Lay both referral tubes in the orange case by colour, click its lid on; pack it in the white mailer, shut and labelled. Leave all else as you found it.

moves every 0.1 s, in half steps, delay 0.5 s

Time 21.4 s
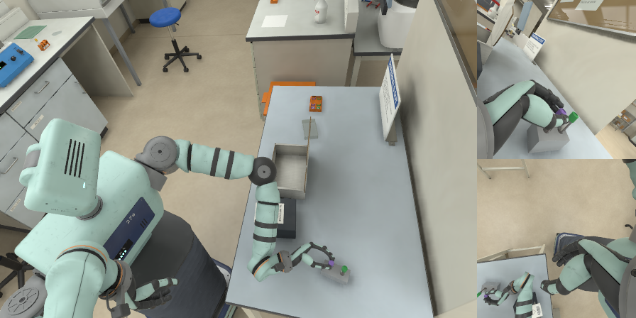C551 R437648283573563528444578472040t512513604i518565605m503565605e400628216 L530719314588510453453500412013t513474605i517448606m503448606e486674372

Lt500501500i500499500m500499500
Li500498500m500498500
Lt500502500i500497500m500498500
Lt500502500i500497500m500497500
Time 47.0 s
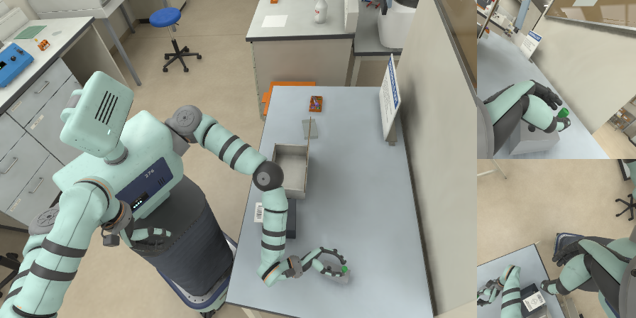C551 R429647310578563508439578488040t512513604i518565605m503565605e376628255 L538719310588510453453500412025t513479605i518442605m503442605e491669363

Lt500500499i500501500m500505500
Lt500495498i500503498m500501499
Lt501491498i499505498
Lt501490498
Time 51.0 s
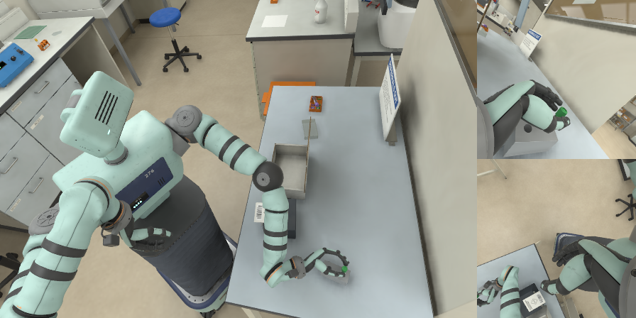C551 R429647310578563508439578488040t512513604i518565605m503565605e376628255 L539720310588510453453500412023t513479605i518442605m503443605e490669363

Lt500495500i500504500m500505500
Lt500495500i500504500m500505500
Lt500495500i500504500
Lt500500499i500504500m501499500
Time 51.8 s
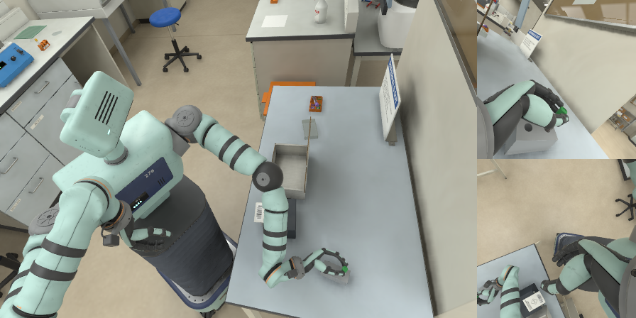C551 R429647310578563508439578488040t512513604i518565605m503565605e376628255 L538719309588510453453500412013t513473605i518448605m503448606e490669363

Li500504499
Lm500504498
Lt500494498
Lt500495499i500503499m500503499
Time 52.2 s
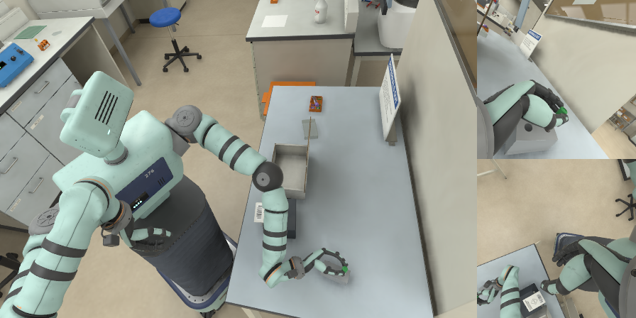C551 R429647310578563508439578488040t512513604i518565605m503565605e376628255 L538719309588510453453500412012t513472605i518448605m504448605e490669363

Lt500498500i500501500m500501500
Lt501500500i500499500m500499500
Lt500501500i500498500m500498500
Lt500502500i500497500m500497500
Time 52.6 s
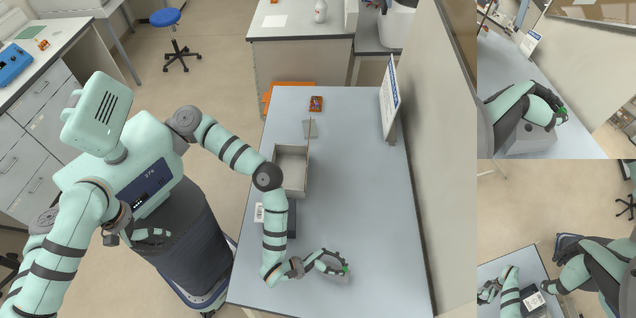C551 R429647310578563508439578488040t512513604i518565605m503565605e376628255 L538719309588510453453500412011t513472604i518448605m504448606e490669363

Lt500502500i500497500m500497500
Lt500503500i500497500m500497500
Li500499500
hold
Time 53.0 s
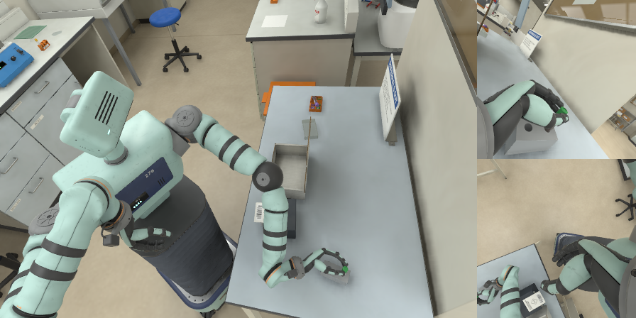C551 R429647310578562508439578488040t512513604i518565605m503565605e376628255 L538719309588510453453500412013t513473605i518447606m504447606e490669363

Li500501500m500500499
hold
L499498503m500501500
L501498502
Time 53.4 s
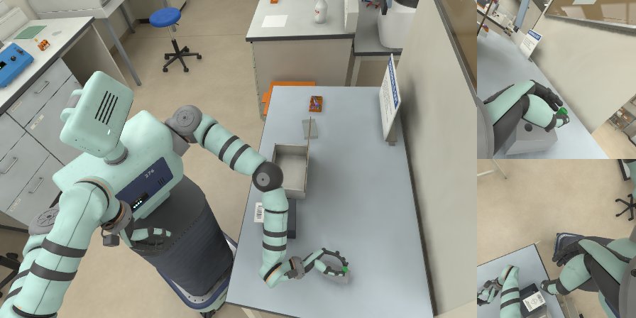C551 R429647310578563508439578488040t512513604i518565605m503565605e376628255 L538719309588510453453500412019t513475605i518444605m504444606e490669363

hold
L498496501
hold
hold
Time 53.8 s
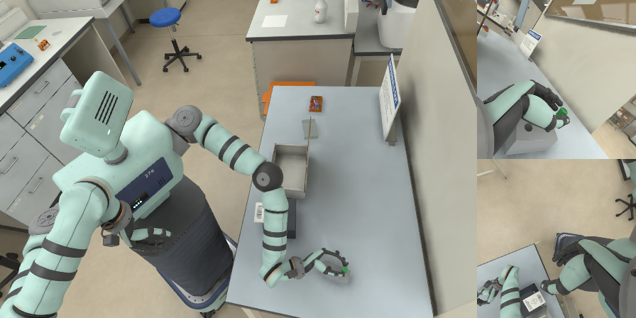C551 R429647310578563508439578488040t512513604i518565605m503565605e376628255 L538719309588510453453500412020t513476605i518444605m504444605e490669363

Lt500496500i500503500m500503500
Lt500494500i500505500m500506500
Lt500494500i500506500
Li500506500m500506500
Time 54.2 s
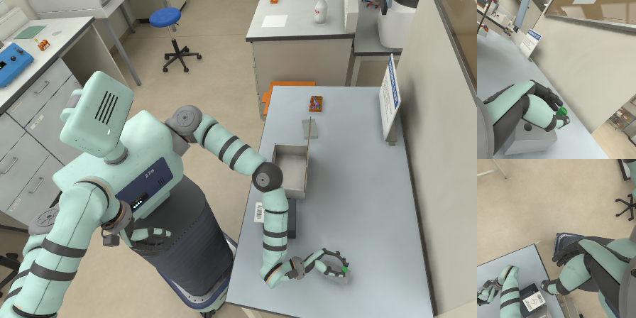C551 R429647310578563508439578488040t512513604i518565605m503565605e376628255 L539720309588510453453500412019t513476605i518444605m504444606e490669363

Lt500495498i500502499m500501499
Lt500490497i500504498m500502498
hold
Lt501490497i499506498m500504498
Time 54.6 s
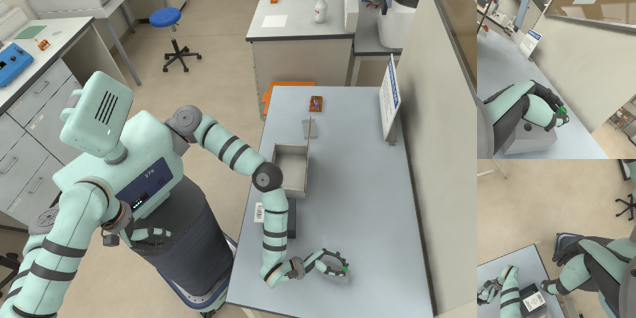C551 R429647310578563508439578488040t512513604i518565605m503565605e376628255 L539720309588510453453500412014t513474605i518447606m504447606e490669363

hold
hold
hold
hold
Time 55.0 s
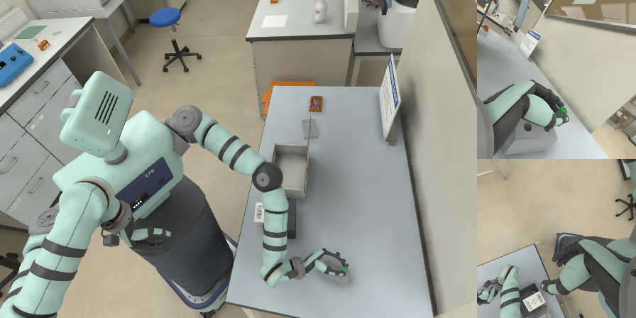C551 R429647310578563508439578488040t512513604i518565605m503565605e376628255 L539720309588510453453500412012t513473605i518448605m504448606e490669363

hold
hold
L498474504t501487496i500508497m500505498
L497448502t501484495i500510497m500506498
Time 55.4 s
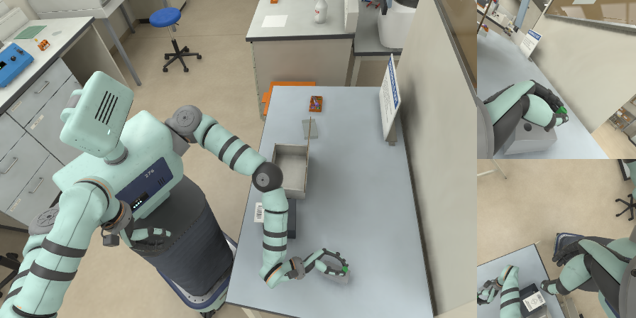C551 R429647310578562508439578488040t512513604i518565605m503565605e376628255 L539720309588510453453500412012t513472605i517448605m504448605e490669363

L489432502504502500500
L478426502509504499500m500506498
L452430502518510498500i499510497
L426440501525516499500e504444500
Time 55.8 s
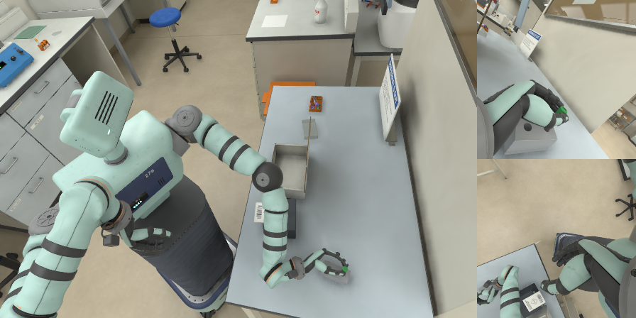C551 R429647310578563508439578488040t512513604i518565605m503565605e376628255 L539719309588510453453500412012t513472605i517448605m504448605e490669363

L411450501528520499500e489434483
L406460504529522498500e468416463
L402468509528522499500e457418456
L400474513526524500500e451428459
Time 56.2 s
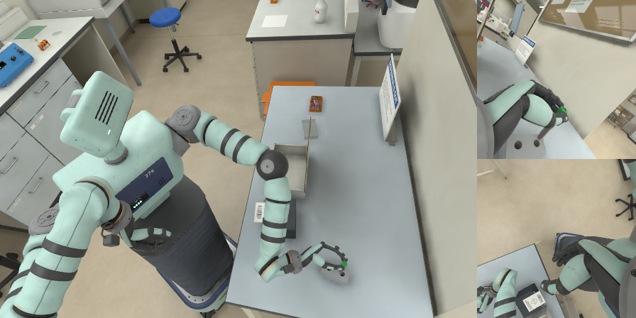C551 R429647310578563508439578488040t512513604i518565605m503565605e376628255 L535705309586513451450504413011t513472605i518449605m503448605e494659365

L401478514525524503500e446432463
L401480519524524504500
L402482520523526502500
L408482519520526502500e448454476
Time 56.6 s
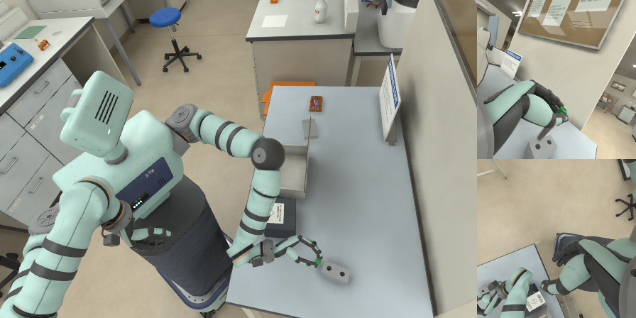C551 R429647310578563508439578488040t512513604i518565605m503565605e376628255 L512695310576525440435524427011t513472605i517449606m503449605e490639360

L426486517515522502500e452464480
L450490514511514503500e470476490
L474492507
L492496503501502502500
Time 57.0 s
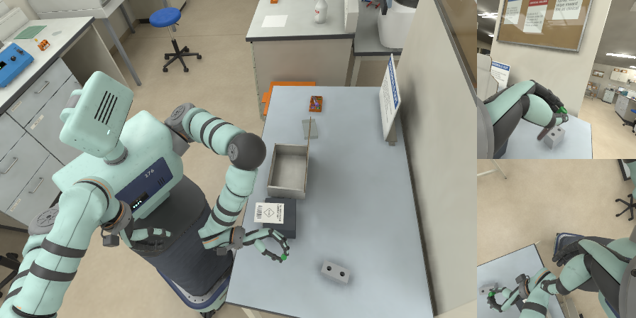C551 R429647310578563508439578488040t512513604i518565605m503565605e376628255 L490691313563538432422534447011t513472605i517449606m503449605e478625353

L499498503
hold
hold
Lt501486495i500509497
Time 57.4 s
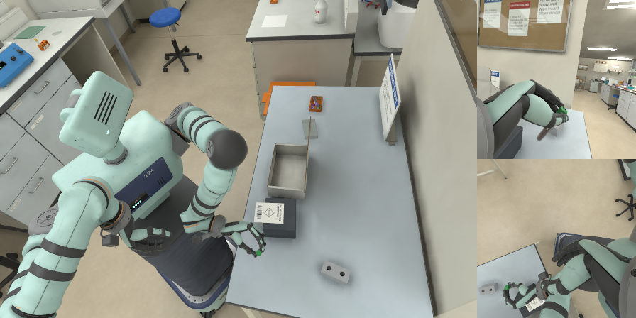C551 R428648310578562508439578488040t512513604i518565605m503565605e376628255 L479689316554545429416536459011t513472605i517449606m503449605e470619350

L498496501t501487496m501505498
Li500508497
Lt501488496
Li500507498m500504499
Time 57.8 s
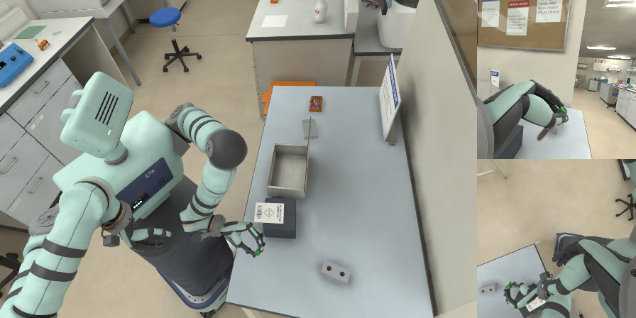C551 R429647310578563508439578488040t512513604i518565605m503565605e376628255 L479689316553546429416536460011t513472605i517449606m503449605e470619350

hold
hold
Lm500505498 B499505505
Lt501489497 B498513514
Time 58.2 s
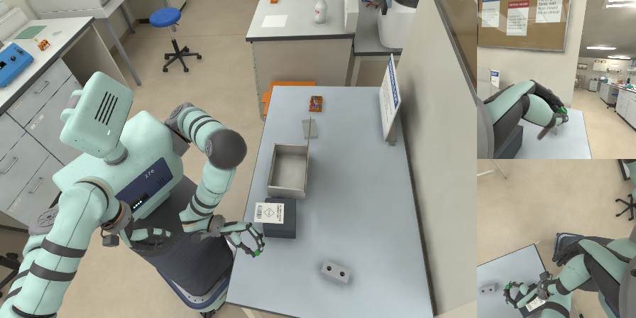C551 R429647310578562508439578488040t512513604i518565605m503565605e376628255 L479689315553546429416536460011t513472605i518449605m504449605e470619350

B497523524
B495532533
B493540541
B492546549
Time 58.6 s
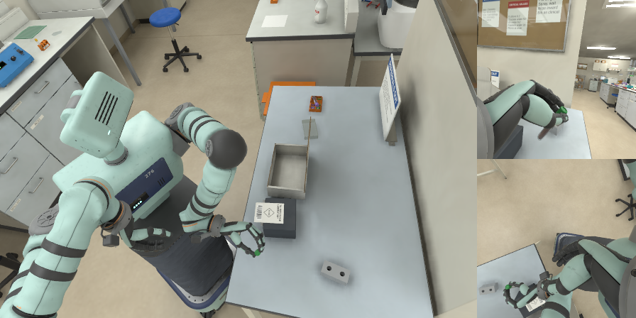C551 R429647310578562508439578488040t512513604i518565605m503565605e376628255 L479689316554546429416536460011t513472605i518448606m504448606e470619350

B491553556
B489558562
B488562566
B488565569
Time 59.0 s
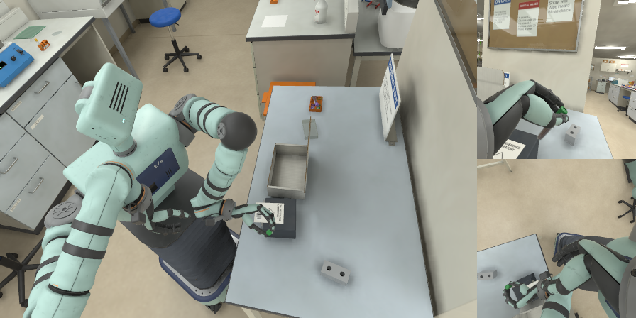C551 R441648323577562515440578483040t512513604i518565605m503565605e391627264 L490689333559546434420536453011t513473605i518449606m503449606e477618365

B487566570
B487566570
B487565569
B488563566
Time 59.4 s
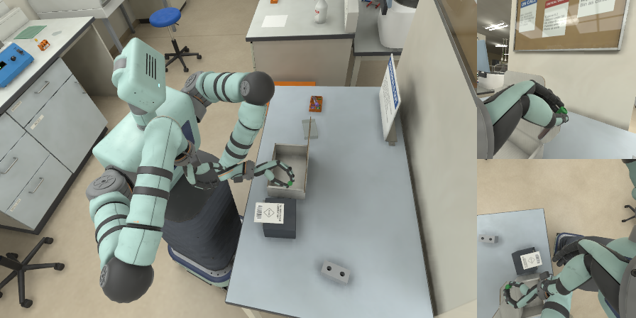C551 R462648356573562528444578472040t512513604i518565605m503565605e421628287 L509689375570546445429536439011t513473605i518449606m503449606e490618401

B489559562
B490553557
B491547550
B493541543
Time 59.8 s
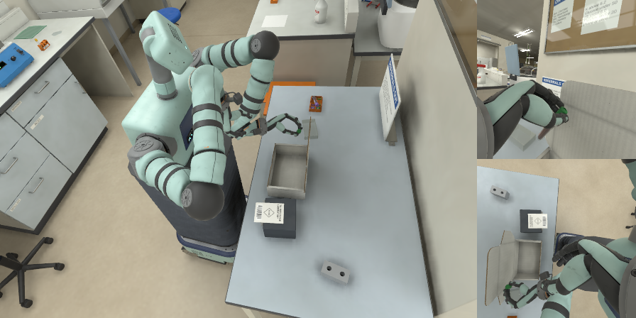C551 R480647402565563543451578461040t512513604i518565605m503565605e455628324 L522689430580546462444536425011t513473605i518449606m503449606e497618450

B495533534
B496524525
B498514516
B499505507
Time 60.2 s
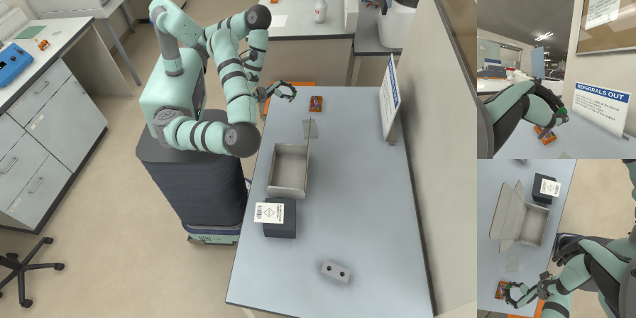C551 R487647443556563554459578452040t512513604i518565605m503565605e477628362 L523689478586545477459536416011t513473605i518449606m503449606e495618495

hold
hold
hold
hold
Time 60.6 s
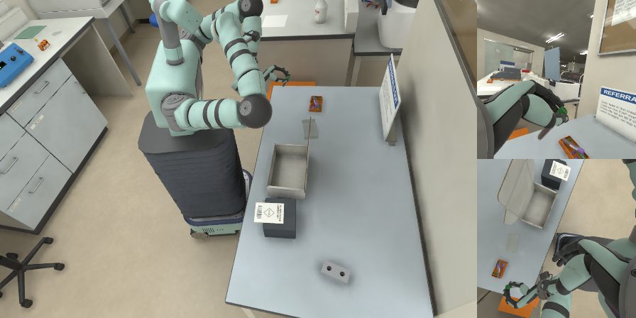C551 R487647465551563559464578448040t512513604i518565605m503565605e487628386 L519689503588545485467536413011t513473605i518449606m503449606e489619520

hold
R511508514496492498500i500499500m500499500 L497514518499498506500
R530518522493484497500t501505500i500497500 L499532533498496513500
R545528531491478494500t500502500i500498500m500498500 L504548552498494520500
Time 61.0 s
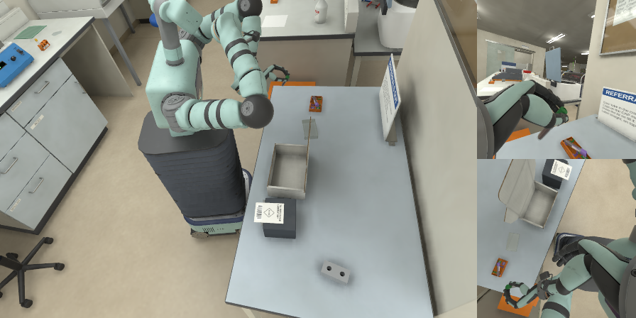C551 R487648464550562560464578449040t512513604i518565605m503565605e488628388 L519689503588546486468536413011t513473605i518449606m503449606e489619522

R554536537488472491500i500499500m500500501 L508558570498494523500
R556540541486470492500t500505499i500496499m500498500 L514554583498494520500e515556623
R555540539486468492500t501500500i500499500m500501500 L518546590500496514500e500554629
R553538536486468490500t500504500i500497500m500499500 L522534592499498510500
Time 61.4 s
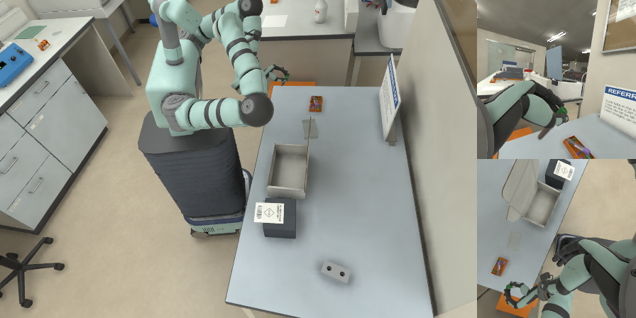C551 R489649466548563561468577445039t512513604i518565605m504565605e488628389 L519692506587548487467535412011t513473605i518449606m503449606e489620524

R552538534486468490500t500499500i500500501m500498500 L524520596
R549538531486468490500t500502500i500499500m500499500 L522506597499502498500e453522621
R548538529485468491500t500499500i500501500m500498500 L519496599501504494500e436522629
R547538527485468491500 L515482601503506489500e423516616
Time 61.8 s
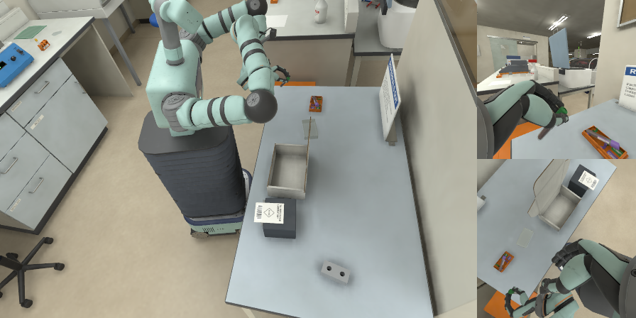C551 R502658474538567564484573433033t513517604i518562605m504564605e490629394 L522705521579561490467529410011t513473605i518449606m503449606e494630544

R545538527485468491500 L509470598502506485500e411510607
R544538525485468491500 L499458590502508480500e400506597
R542536523485470491500 L491452581504508479500e405500578
R541536521485470491500 L489458563504506483500e423494550
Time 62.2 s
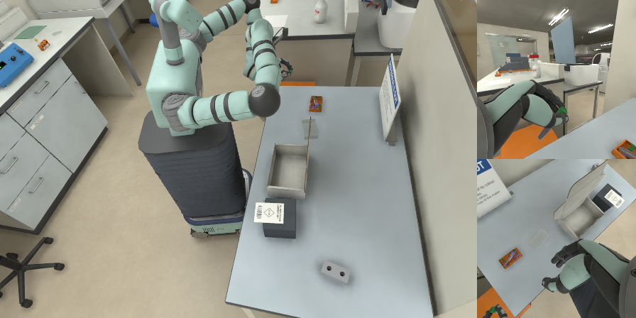C551 R513667481526572564506565424031t513518604i518561605m504563605e493630400 L528709543577563490466527410011t513473605i518449606m503449606e488636572

R540536520485468491500 L493468542503506486500e452490525
R539538518485468491500 L495482519t502488497e477492512
R538538519486468492500
R535536518486468492500 L501496497
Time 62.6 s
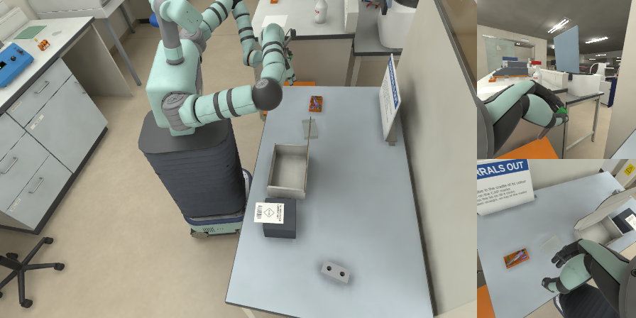C551 R524678488514580559532553421032t513518604i518562605m504562605e496632410 L529701566584552486465534413011t513473605i518449606m503449606e462638600

R532538518485468491500
R531536516485470491500
R528536515485470491500
R527536514483468492500
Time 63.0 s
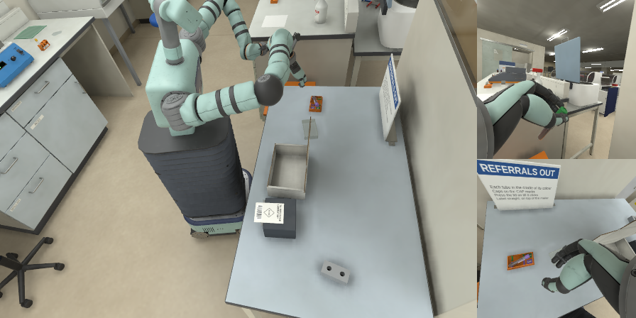C551 R532686492507585552551542425032t513518604i518562605m504562605e497634415 L528697572587548485464537414011t513473605i518449606m503449606e455637604

R526536515483468492500
R525538513486468492500
R523538511486470492500
R521536511483470492500
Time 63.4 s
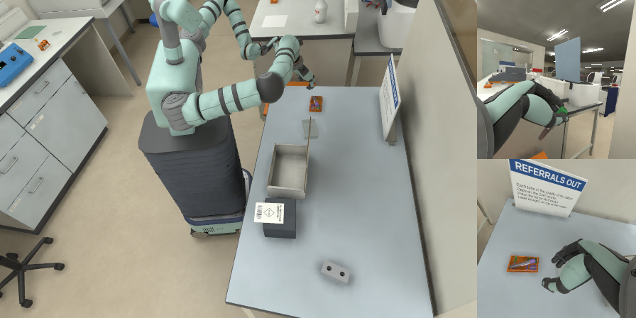C551 R540695496500591542570530435032t513518604i518562605m504562605e498637422 L529697572587548485464537414011t514472605i518449606m503449606e455637604

R518536510483468492500
R518536510486468492500
R517538508484470493500
R514536508484470493500
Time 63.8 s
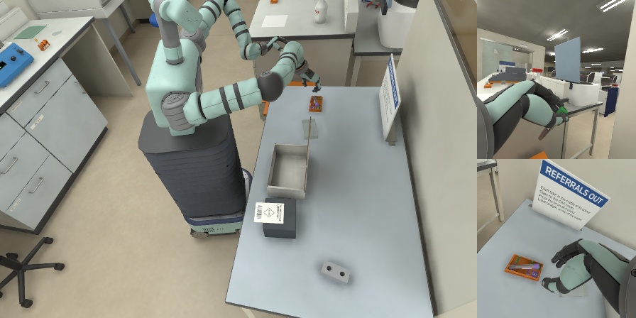C551 R546704499496596529585519451032t513518604i518562605m504562605e498642429 L529697572587548485464537414011t514472605i518449606m503449606e455637604

R511536507484468493500
R510536505484470493500e494536518
R509534504486472492500
R506526501490478495500
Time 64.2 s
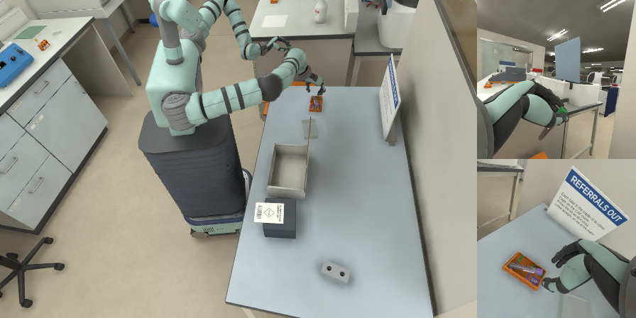C551 R551715501496599514596508473032t513518604i518562605m504562605e497649437 L529697572587548485464537414011t514472605i518449606m503449606e455637604

R503516501493484497500
R499506498496492498500
hold
hold
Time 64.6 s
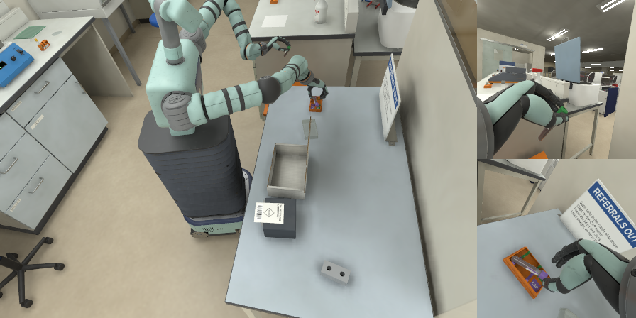C551 R554722502498600502600502493032t513518604i518562605m504562605e497653440 L529697572587548485464537414011t514472605i518449606m503449606e455637604

hold
hold
L500496496
R498496497
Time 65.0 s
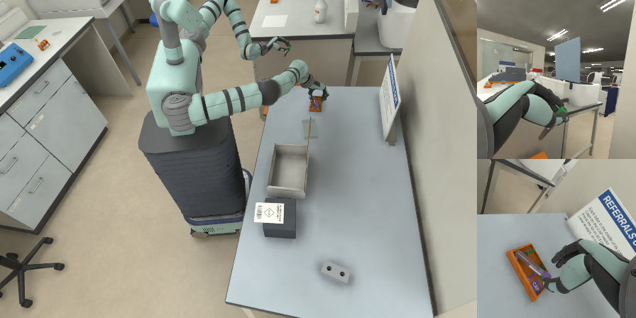C551 R555726503500600497600500503032t513518604i518562605m504562605e496657441 L529697572587548485464537414011t514472605i518449606m503449606e455637604

hold
hold
R497512492504498500500t500502500i500498500m500497500
R495526489507496500500m500499500
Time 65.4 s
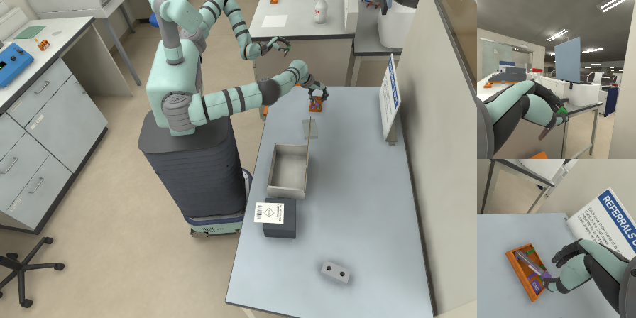C551 R555726503500600497600500503032t513518604i518562605m504562605e496657441 L529697572587548485464537414011t514472605i518449606m503449606e455637604

R496526490507496500500t500506499i500496499m500498499
R497520495t500499500i500499500m500499500
R496510498t500503500i500498500m500498500
Rt500499501i500500501m500499501
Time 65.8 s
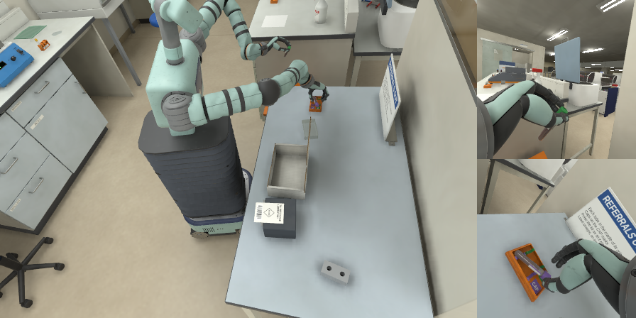C551 R555726502500600497600500503032t513518604i518562605m504562605e496657441 L529697572587548485464537414011t514472605i518449606m503449606e455637604

Rt500502500i500499500
Rt500499500
Rt500502500i500497500m500497500
R499496498t500504500i500496500m500494499 Lt500488496
